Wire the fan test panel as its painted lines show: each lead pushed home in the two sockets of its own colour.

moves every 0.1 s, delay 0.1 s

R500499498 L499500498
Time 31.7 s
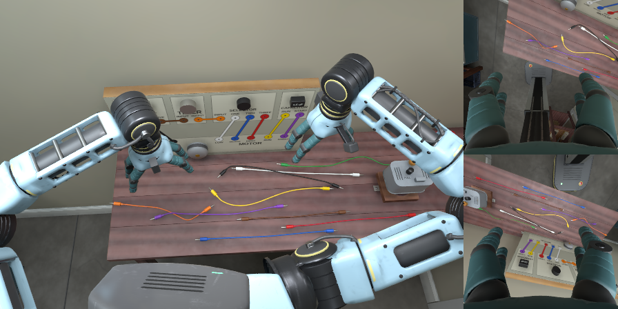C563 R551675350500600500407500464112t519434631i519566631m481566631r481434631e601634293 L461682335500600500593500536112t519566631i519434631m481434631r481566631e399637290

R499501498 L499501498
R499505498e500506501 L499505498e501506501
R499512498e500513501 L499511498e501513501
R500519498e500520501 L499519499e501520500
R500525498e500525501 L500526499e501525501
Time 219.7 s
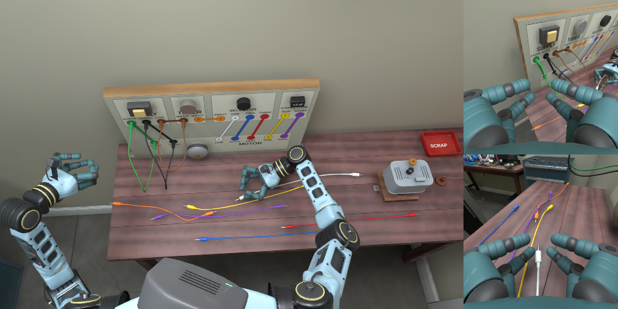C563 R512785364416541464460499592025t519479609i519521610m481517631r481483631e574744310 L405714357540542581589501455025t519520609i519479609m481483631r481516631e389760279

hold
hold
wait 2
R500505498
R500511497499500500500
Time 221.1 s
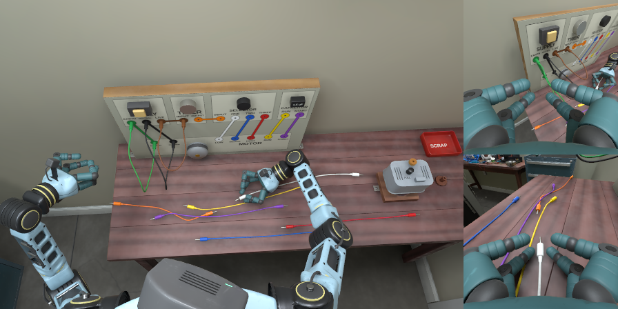C563 R512792363417541462459500591025t519479609i519521610m481517631r481483631e570746312 L405714357541542581589501455025t519520609i519479609m481483631r481516631e389760279

Rm500493500r500508500
hold
hold
hold
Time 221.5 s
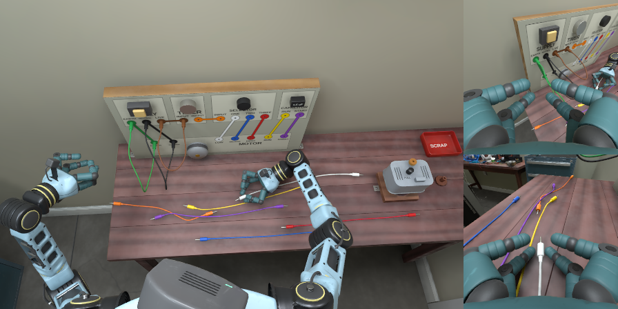C563 R512792363417542462459501591025t519479609i519521610m481513631r481484632e570746312 L405714357541542581589501455025t519520609i519479609m481483631r481516631e389760279

hold
Rm500497500
Rm500496500
Rr500512497
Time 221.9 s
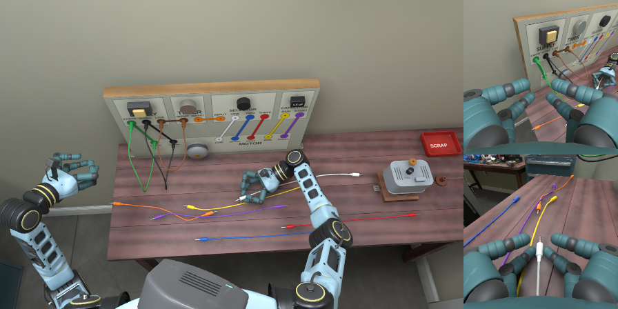C563 R512792363417542462459501591025t519479609i519521610m481510631r481484632e570746312 L405714357541542581589501455025t519520609i519479609m481483631r481516631e389760279

Rm500496499r500513496
Rm500496498r500513496
Rm500496497
hold
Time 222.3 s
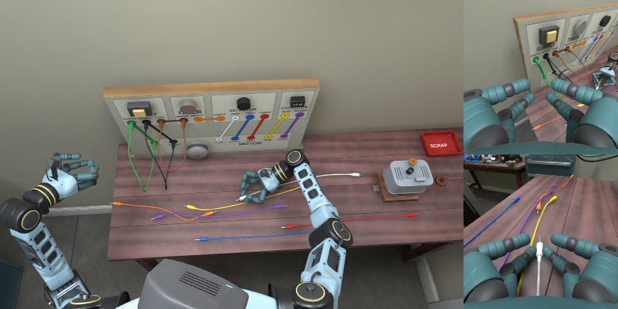C563 R512792363417542462459501591025t519479609i519521610m481510632r481486632e570746312 L405714357541542581589501455025t519520609i519479609m481483631r481516631e389760279

Rm500496497
Rm500495497
Rm500497500r500506499
Rm500495501r500509498
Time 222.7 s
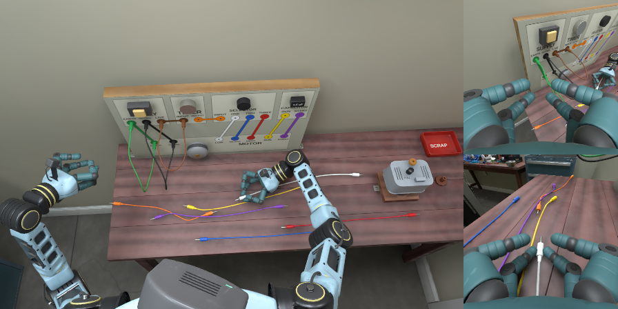C563 R512792363417542462459501591025t519479609i519521610m481510631r481487632e570746312 L405714357541542581589501455025t519520609i519479609m481483631r481516631e389760279

Rm500493501
hold
Rm500490498
Rm500489495
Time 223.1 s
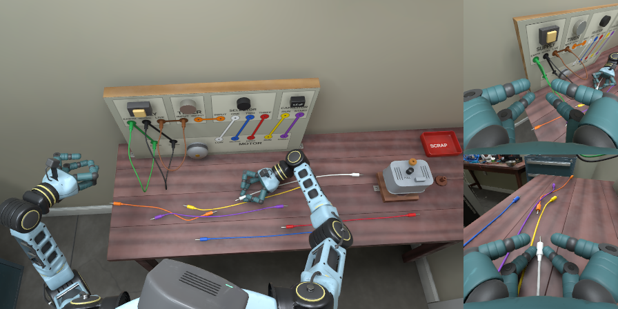C563 R512792363417542462459500591025t519479609i519521610m481510633r481486633e570746312 L405714357541542581589501455025t519520609i519479609m481483631r481516631e389760279

Rm500492496
hold
hold
hold
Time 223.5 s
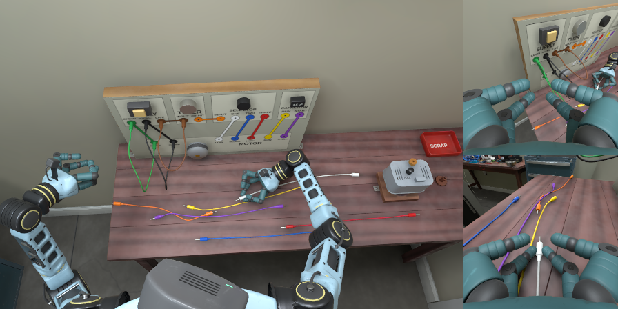C563 R512792363417542462459500591025t519479609i519521610m481509633r481486633e570746312 L405714357541542581589501455025t519520609i519479609m481483631r481516631e389760279

R498490499501505500500
R496479499501511500500e527499483
R495474500501517500500
R494477500500521500500
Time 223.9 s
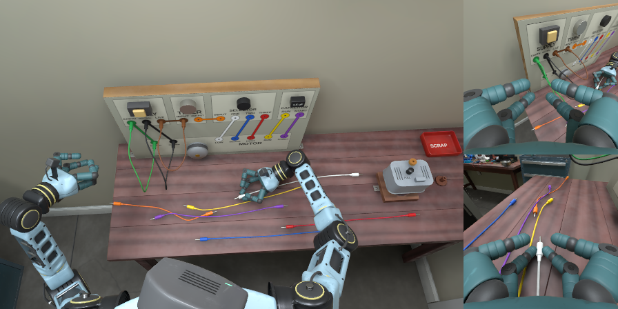C563 R511789363415542468465500594025t519479609i519521610m481509633r481486633e573746310 L405714357541542581589500455025t519520609i519479609m481483631r481516631e389760279

R493482501500524500500
R493486503500525501500
R492488504500525501500
R492489506500525501500
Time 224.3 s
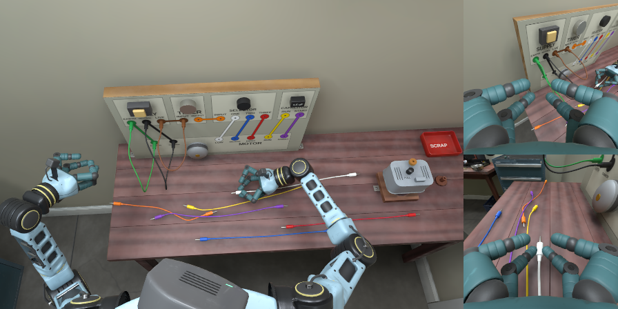C563 R509783365410543491490500599025t519479609i519521610m481509633r481486633e584746301 L405714357541542581589501455025t519520609i519479609m481483631r481516631e389760279

R491489506500524500500
R491489507500524500500
R490490507500525500500
R490490508500525500500e514490491
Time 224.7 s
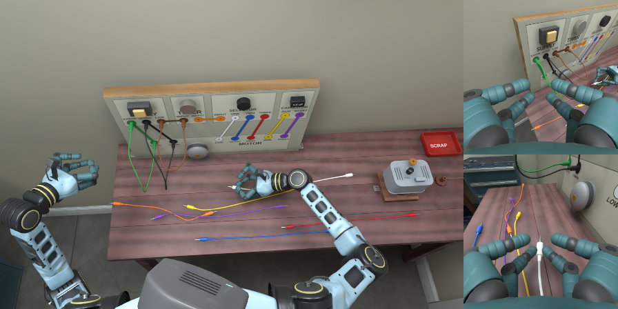C563 R506780368411544515517500599025t519479609i519521610m481509633r481486633e590745294 L405714357541542581589501455025t519520609i519479609m481483631r481516631e389760279

R490489508500525500500
R490488509500525500500
R490488509500525500500
R488487509501524501500
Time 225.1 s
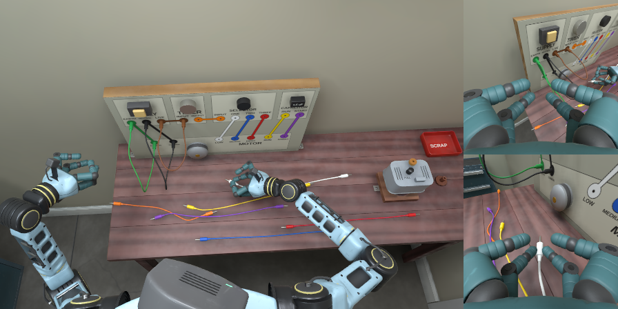C563 R503778372420545539543500590025t519479609i519521610m481510633r481487633e594741291 L405714357541542581589501455025t519520609i519479609m481483631r481516631e389760280

R487485509501523502500
R487485510501524502500
R488485512501525501500
R490486515501527500500
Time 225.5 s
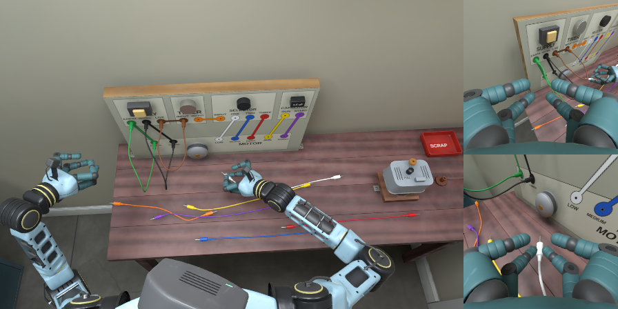C563 R499774375431544557564500577025t519479609i519521610m481510633r481487633e593743291 L405714357541542581589501455025t519520609i519479609m481483631r481516631e389760280

R492486517500527500500e459541494
R493487517500527500500e455537497
R493487518500527500500e451533501
R492488518500527500500e446530504
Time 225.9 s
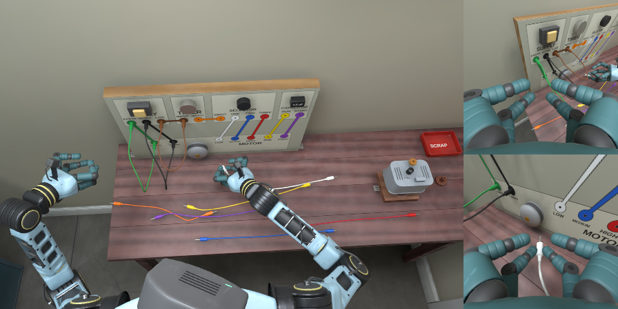C563 R495769380449544574582500557025t519479609i519521610m481510633r481487633e582756289 L405714357540542581589501455025t519520609i519479609m481483631r481516631e389759279

R491488521499527500500e443524509
R491489523499526500500
R491491525499522500500
R493493524499517499500
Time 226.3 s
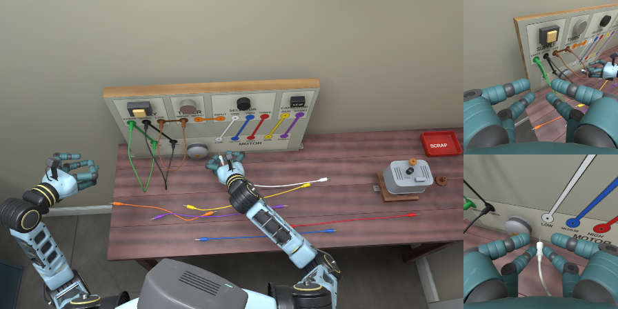C563 R493766388471544585595501532025t519479609i519521610m481510633r481487633e565764292 L405714357540542581589501455025t519520609i519479609m481483631r481516631e389759279

R495496520499511499500
R498498514500507499500
R499499508
R501500504
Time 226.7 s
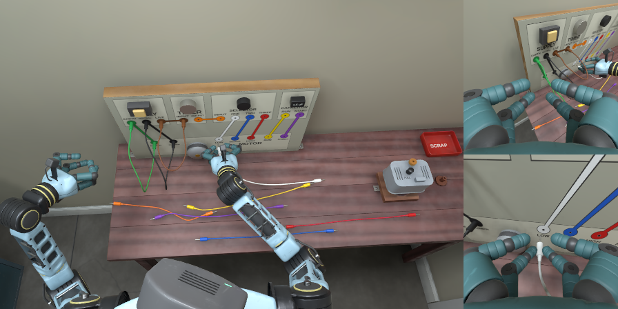C563 R491764394482545588598500520025t519479609i519521610m481510633r481487633e554765296 L405714357541542581589500455025t519520609i519479609m481483631r481516631e389760279

hold
hold
hold
hold
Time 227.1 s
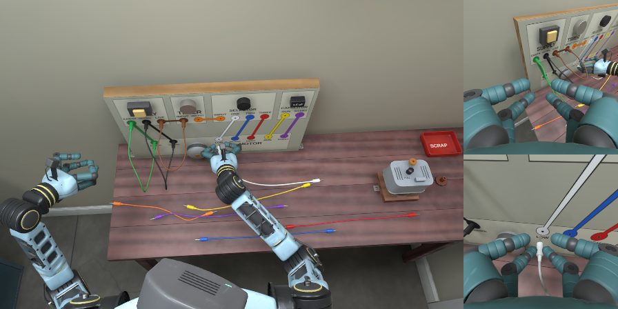C563 R491764395483545588598500519025t519479609i519521610m481510633r481487633e553764297 L405714357541542581589500455025t519520609i519479609m481483631r481516631e389760279

hold
hold
hold
R500499500499502500500
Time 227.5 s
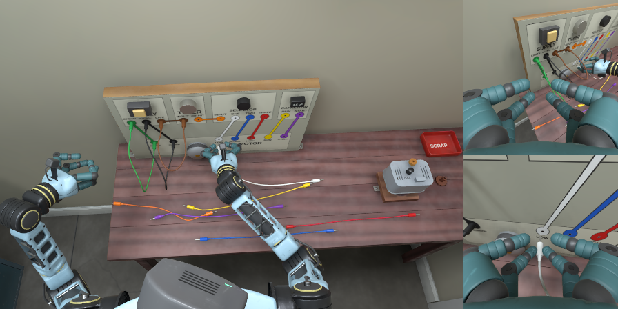C563 R491764395483545588598500519025t519479609i519521610m481510633r481487633e553764297 L405714357541542581589500455025t519520609i519479609m481483631r481516631e389760279

R500499502499506500500
R500498504499511500500
R500498505499510500500
R500498505499507500500
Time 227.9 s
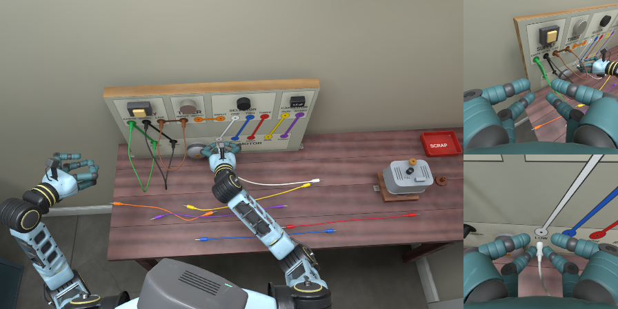C563 R491764396489546588599500512025t519479609i519521610m481510633r481487633e550764297 L405714357541542581589500455025t519520609i519479609m481483631r481516631e389760279

R500498505
R500499505
R501499505
R501499505e500497506
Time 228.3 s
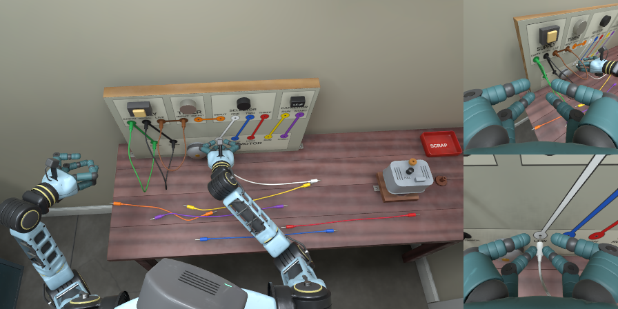C563 R491764398493547588600500508025t519479609i519521610m481510633r481487633e547764299 L405714357541542581589500455025t519520609i519479609m481483631r481516631e389760279

R501499506e501496506
R500500506
R500500507
R500500507
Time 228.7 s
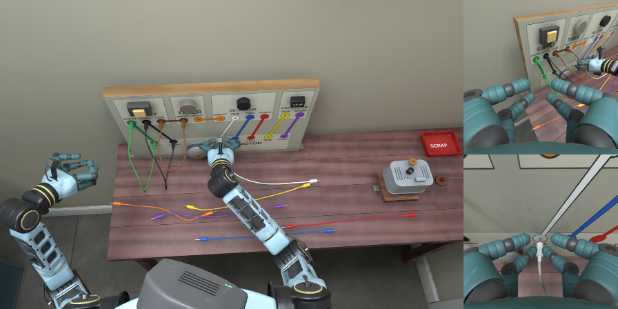C563 R491764400493547588600500507025t519479609i519521610m481509633r481487633e546763300 L405714357541542581589501455025t519520609i519479609m481483631r481516631e389759279

R501500507
hold
hold
R501499502
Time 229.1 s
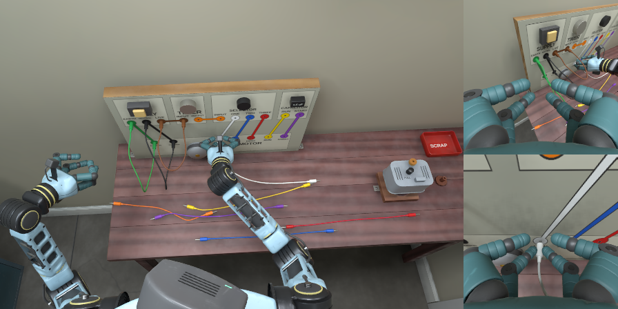C563 R491764401493547588600500508025t519479609i519521610m481509632r481487633e546762301 L405714357541542581589501455025t519520609i519479609m481483631r481516631e389759279

hold
hold
Rm500508500r500498500
Rm500508499r500496500
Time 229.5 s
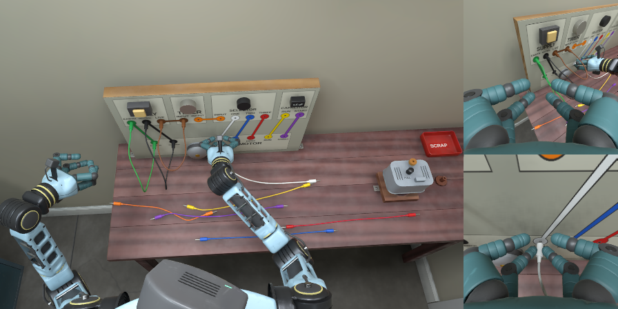C563 R491764401493547588600500508025t519479609i519521610m481509632r481487633e546762301 L405714357541542581589500455025t519520609i519479609m481483631r481516631e389759279

Rr500495500
Rm500505500r500497500
Rm500501500r500500499
hold
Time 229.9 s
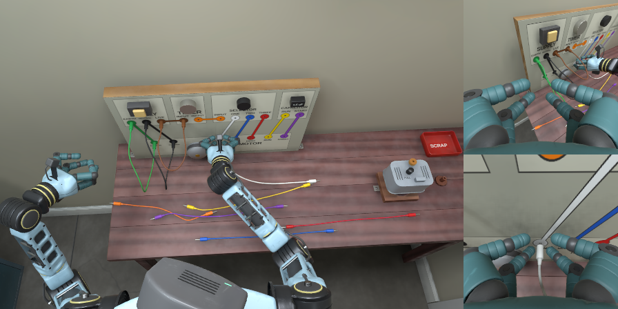C563 R491764402493547588600500508025t519479609i519521610m481517632r481483633e546762302 L405714357541542581589500455025t519520609i519479609m481483631r481516631e389760279

Rr500501498
hold
hold
R501501491500501500500
R500503484501502500500
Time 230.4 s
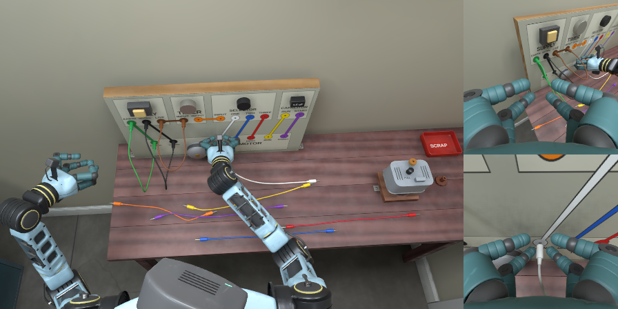C563 R491764402493547588600500507025t519479609i519521610m481517632r481484631e546762302 L405714357541542581589500455025t519520609i519479609m481483631r481516631e389760279

R500503485
R500501490500502500500
hold
hold
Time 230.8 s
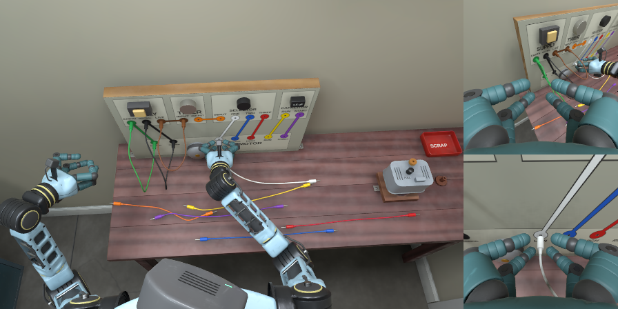C563 R491765398495546588600500505025t519479609i519521610m481517632r481484631e546764299 L405714357541542581589500455025t519520609i519479609m481483631r481516631e389760279

hold
hold
Rm500493499r500508500
Rm500488497r500511498
Rr500510498
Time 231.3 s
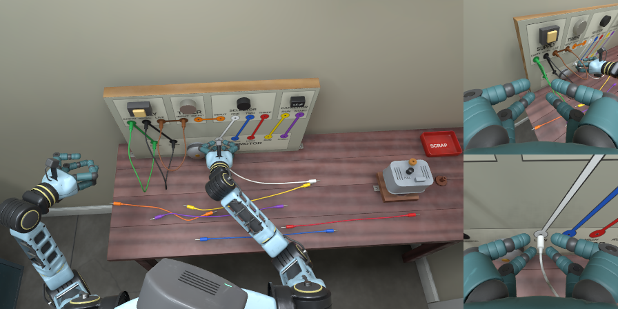C563 R491765398496547588600500505025t519479609i519521610m481514631r481487631e545764299 L405714357541542581589500455025t519520609i519479609m481483631r481516631e389759279

Rm500493498
Rm500491497r500509496
Rm500488496r500513494
Rm500487495r500515493
Rm500486494
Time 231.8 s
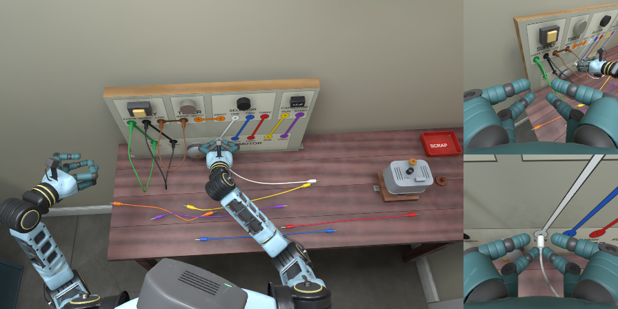C563 R491765398496547588600500505025t519479609i519521610m481509631r481491631e545764299 L405714357541542581589500455025t519520609i519479609m481483631r481516631e389759279

Rm500485493
hold
hold
R500500505
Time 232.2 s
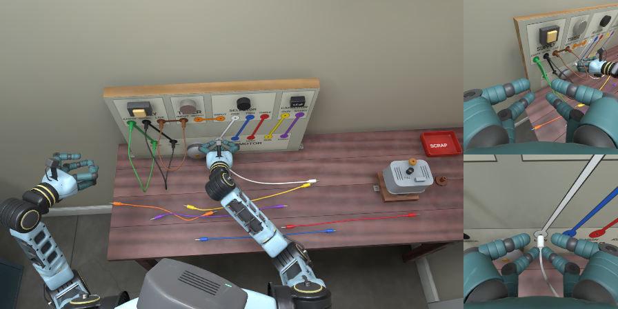C563 R491765398496547588600500505025t519479609i519521610m481508631r481491631e545764299 L405714357541542581589500455025t519520609i519479609m481483631r481516631e389759279

R500500510
R500500514
R500500517
R500501516m500494497r500507497
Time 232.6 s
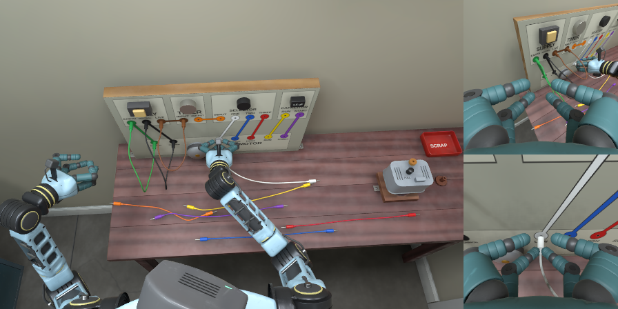C563 R491765399496547588600500505025t519479609i519521610m481508630r481491630e545763300 L405714356541542581589501455025t519520609i519479609m481483631r481516631e389759279

R500501514m500491496r500511496
Rm500487495r500512495
Rm500488496r500512496
Rm500489497r500511497
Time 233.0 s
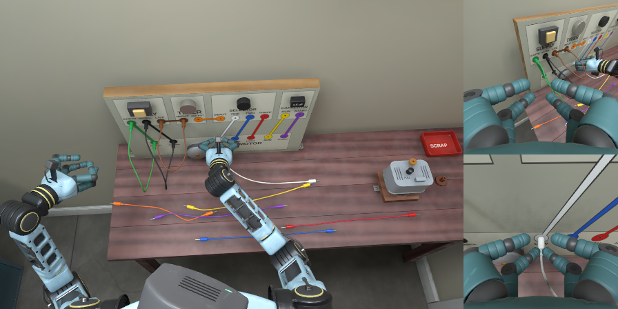C563 R490765400496548588600500505025t519479609i519521610m481509630r481492629e544763301 L405714356541542581589501455025t519520609i519479609m481483631r481516631e389759279

R501501512m500490498
R501500508
R502500503e506501499
R502500499
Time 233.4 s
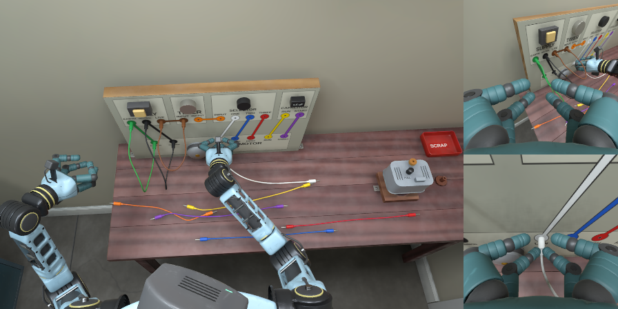C563 R490765400496548588600500505025t519479609i519521610m481510631r481493630e544763301 L405714356541542581589501455025t519520609i519479609m481483631r481516631e389759279

R502500497
R502500497
Rm500491496r500506497
R501500498m500488494r500508495
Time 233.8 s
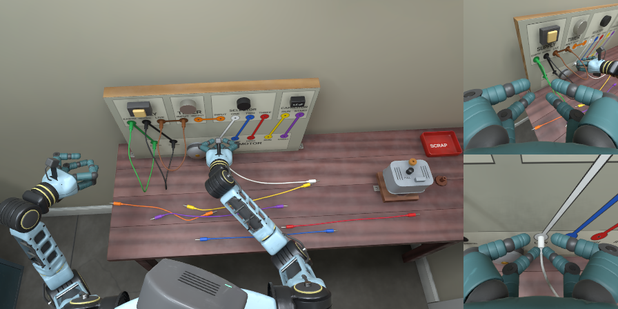C563 R491765400496547588600500505025t519479609i519521610m481509631r481492631e545763300 L405714357541542581589500455025t519520609i519479609m481483631r481516631e389760280

Rm500486493r500509495
Rm500485493r500511494
Rm500485493r500515493
Rm500499497r500500497
Rm500507499r500493499
